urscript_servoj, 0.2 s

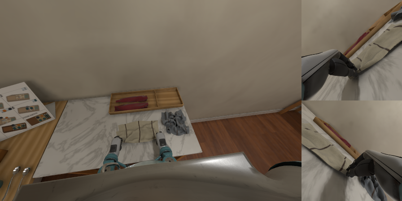R joints -13 17 -51 96 -67 -51 88, 301 -85 864, 41 0 -91, 91 -1 41, 0, tips 15 43 125, 22 52 126, 2 47 125. L joints -15 30 -48 101 -64 -46 94, 304 161 863, 41 -1 -91, -91 1 -41, 0, tips 15 -40 126, 22 -53 126, 6 -53 127. Torso joints 493. Base. Camera 96 -9 1543, 60 -8 -79, -13 -99 0
servoj([-0.2280, 0.2997, -0.8978, 1.6784, -1.1712, -0.8969, 1.5426]) # right
rq_move(255) # right
set_thumb([0.015, 0.043, 0.125]) # right
set_index([0.022, 0.052, 0.126]) # right
set_middle([0.002, 0.047, 0.125]) # right
servoj([-0.2532, 0.5201, -0.8429, 1.7623, -1.1132, -0.8104, 1.6360]) # left
rq_move(255) # left
set_thumb([0.015, -0.040, 0.126]) # left
set_index([0.022, -0.053, 0.126]) # left
set_middle([0.006, -0.053, 0.127]) # left
set_torso([0.493])
set_base([0.000, 0.000, 0.0000])

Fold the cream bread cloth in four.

servoj([-0.2290, 0.3052, -0.8850, 1.7391, -1.0786, -0.9152, 1.4403]) # right
set_thumb([0.020, 0.082, 0.106]) # right
set_index([0.018, 0.024, 0.112]) # right
set_middle([0.005, 0.037, 0.119]) # right
servoj([-0.2435, 0.5432, -0.8353, 1.8318, -0.9787, -0.8308, 1.5246]) # left
set_thumb([0.020, -0.083, 0.105]) # left
set_index([0.019, -0.028, 0.113]) # left
set_middle([0.005, -0.038, 0.118]) # left
